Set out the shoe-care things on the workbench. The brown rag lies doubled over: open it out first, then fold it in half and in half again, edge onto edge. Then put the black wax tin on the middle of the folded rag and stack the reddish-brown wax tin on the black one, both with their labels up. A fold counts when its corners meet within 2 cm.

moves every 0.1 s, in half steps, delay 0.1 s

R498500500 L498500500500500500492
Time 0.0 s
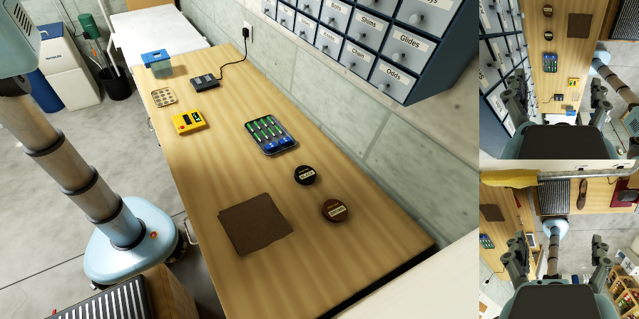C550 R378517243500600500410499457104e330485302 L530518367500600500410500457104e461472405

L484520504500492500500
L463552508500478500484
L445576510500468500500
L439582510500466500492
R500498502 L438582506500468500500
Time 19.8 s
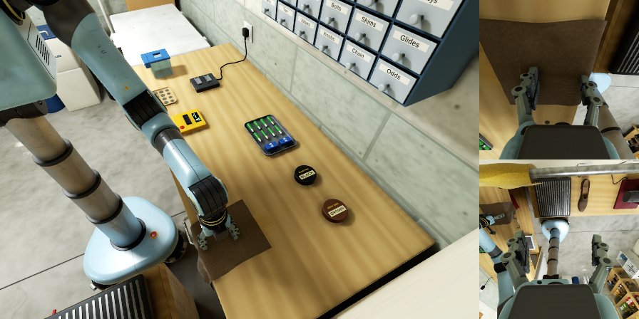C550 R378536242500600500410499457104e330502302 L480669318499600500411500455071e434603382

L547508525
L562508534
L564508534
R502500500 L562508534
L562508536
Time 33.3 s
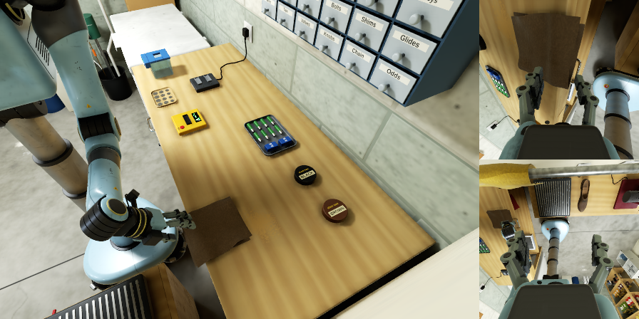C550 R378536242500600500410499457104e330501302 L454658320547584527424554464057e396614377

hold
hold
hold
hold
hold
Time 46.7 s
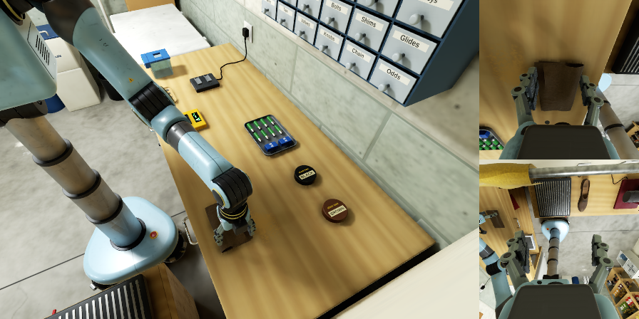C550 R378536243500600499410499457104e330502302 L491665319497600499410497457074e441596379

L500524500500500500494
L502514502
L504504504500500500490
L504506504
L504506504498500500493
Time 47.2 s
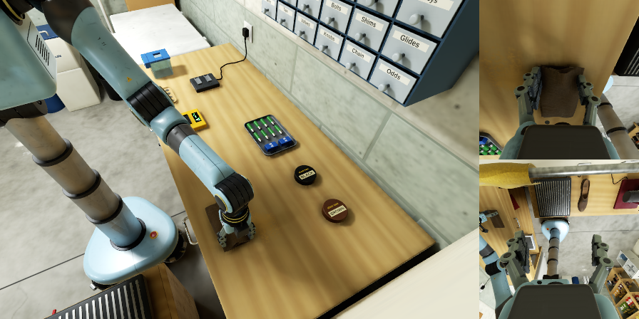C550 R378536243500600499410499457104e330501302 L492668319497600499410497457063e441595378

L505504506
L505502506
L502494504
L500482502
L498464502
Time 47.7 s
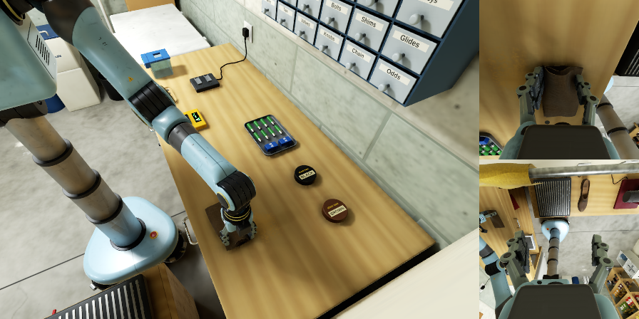C550 R378536242499600500410499457104e330502302 L493667320497600498410497457057e442595379

L498452502
L500464502500500500503
hold
hold
hold
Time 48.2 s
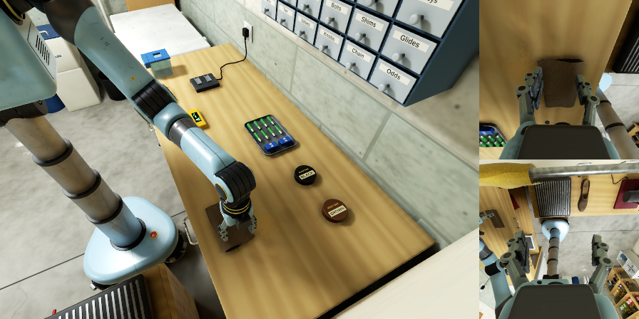C550 R378536243499600500410499457104e330502302 L493660320498600498410497457060e442596381

hold
hold
L529494529495490494506
L560488558489480489512
L576484575486474485500
L576484575484474484506
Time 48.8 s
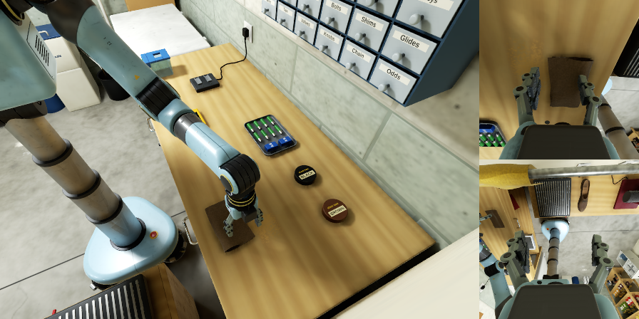C550 R378536242500600500410499457104e330502302 L501658328503600493414499449072e447597393

L576484571484474484500
L574486571486474485507
L574484571486476485500
L576484573486476483508
L576484573486474483500
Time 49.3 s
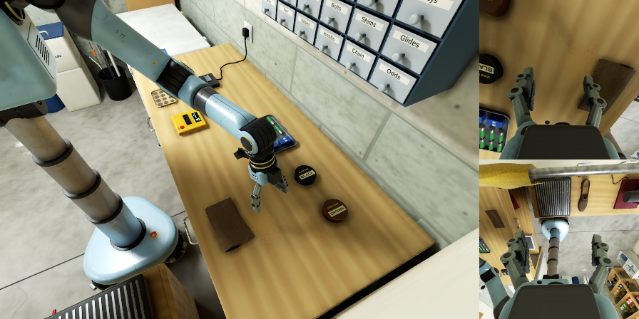C550 R378536242500600500410499457104e330502302 L521655347520597483429503430086e454594414

L574484573486474483508
L574484573486476483500
L574484573486476485507
L574484573486474485500
L569484567486476485500
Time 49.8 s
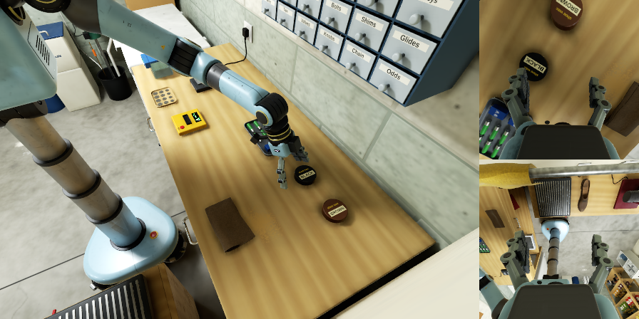C550 R378536243500600500410499457104e330502302 L541651366537590478447501415104e459586429

L543490542491486489500
L516494516
hold
hold
hold
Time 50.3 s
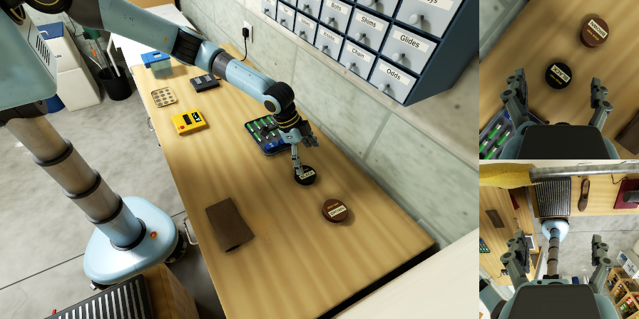C550 R378536243500600500410499457104e330502302 L548649373545586477455500411104e460583432

L498500500
L498500500
hold
L498500500
hold
L498500500
hold
L502514500
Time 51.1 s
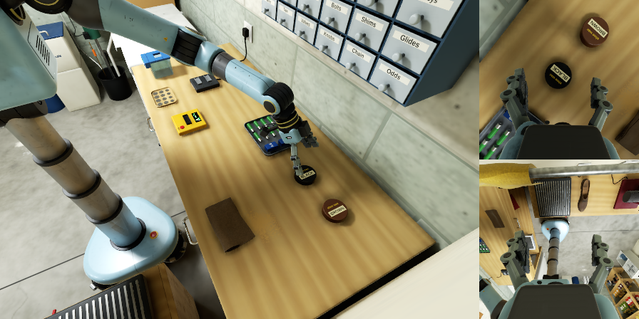C550 R378536243499600500410499457104e330502302 L548649373545586477455500411104e460583433

L508540497
L511558493500498500497
L511558493
L511552493500500500492
L510548497
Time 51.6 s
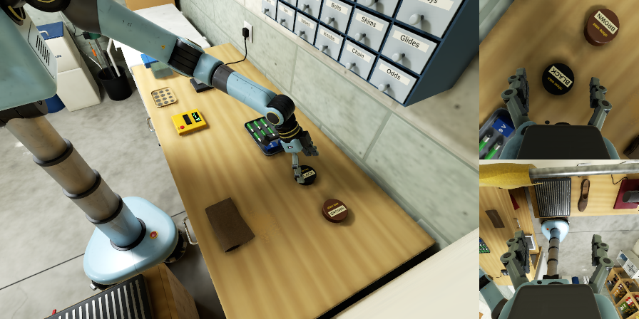C550 R378536242499600499410499457104e330502302 L550661372545587477455500411100e458589420

L506534497
L502516500
hold
hold
L498498500500500500466
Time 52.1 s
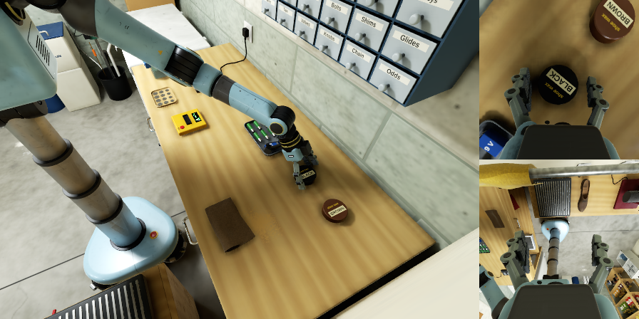C550 R378536243500600499410499457104e330501302 L551667371545587477455500411093e458589415

hold
hold
hold
hold
hold
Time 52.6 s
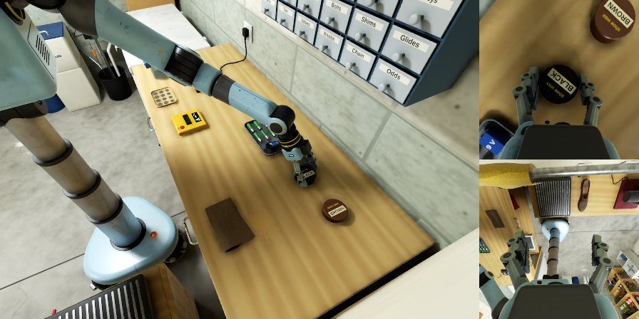C550 R378536243500600499410499457104e330501302 L551667372545587478455500411069e458589415

L500502498
L500502500
hold
hold
L494472501500498500500
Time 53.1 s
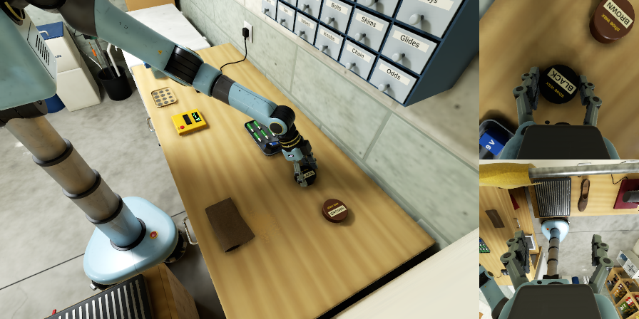C550 R378536243500600500410499457104e330501302 L551667372545587477455500411068e458589415

L488444497500496500500
L471438489500492500500
L454452479500486500500
L436472462500478500500
L422488450500472500500
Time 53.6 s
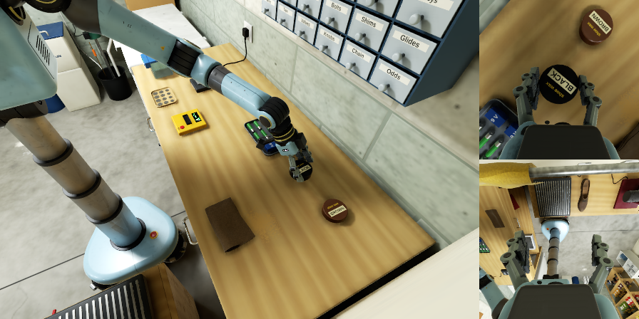C550 R378536243499600500410499457104e330501302 L542655367547587483465500406068e456590427

L412498445500466500500
L408500443498464500500
L407500441498464500500
L407500441500466500500
L407500439500466500500
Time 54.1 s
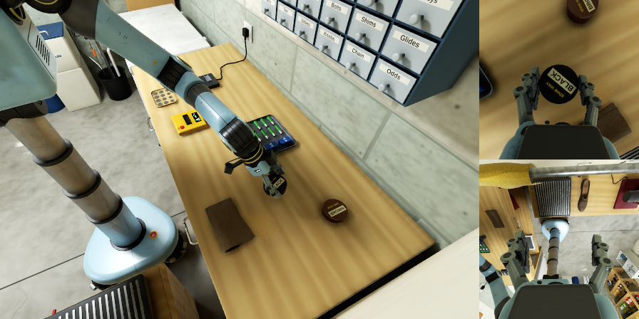C550 R378536243499600500410499457104e330502302 L519655352550587497495500400068e445602419

L405500439500464500500
L405500441500464500500
L405500441500464500500
L405500441500466500500
L412498445500468500500
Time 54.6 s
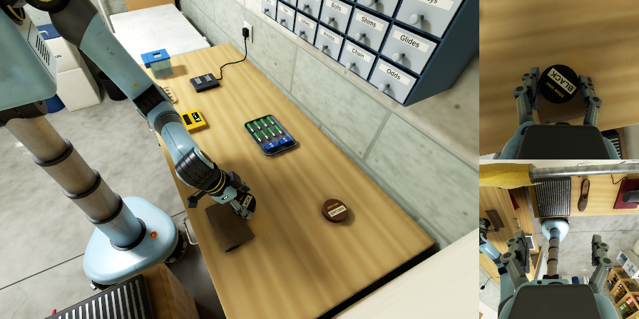C550 R378536243499600499410499457104e330501302 L494656337548587513527500404068e428612398

L444498466500480500500
L478500486500492500500
L498500500
hold
L500504502
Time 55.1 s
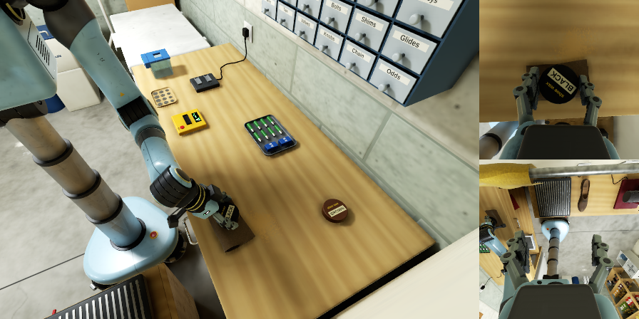C550 R378536243499600499410499457104e330502302 L487655332547587518535500406068e423613391

L496524496
L491546493
L493548495
L496536496
L498518500
